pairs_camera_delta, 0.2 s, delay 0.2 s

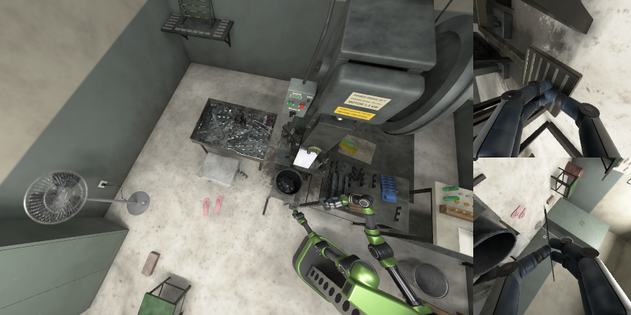R 705 358 1220, -88 36 30, -17 34 -92, 0, tips 0 -10 144, 12 3 145, -12 3 145. L 672 599 1860, 9 -34 93, 3 94 34, 0, tips 0 -2 141, 12 -8 146, -12 -8 146. Base. Camera 2167, -9 -33 -94

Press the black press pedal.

R: position x=+0 y=-1 z=+0 thumb thumb_x=+0 thumb_y=+22 thumb_z=-12 index index_x=+0 index_y=-22 index_z=-13 middle middle_x=+0 middle_y=-22 middle_z=-13 | L: position x=-14 y=-23 z=-112 rotation rx=+5.8 ry=+2.1 rz=+3.1 grip=+23 thumb thumb_x=+0 thumb_y=+24 thumb_z=+4 index index_x=+0 index_y=-10 index_z=+0 middle middle_x=+0 middle_y=-11 middle_z=+0 | base forward=+0 left=+0 turn_left=+0.0
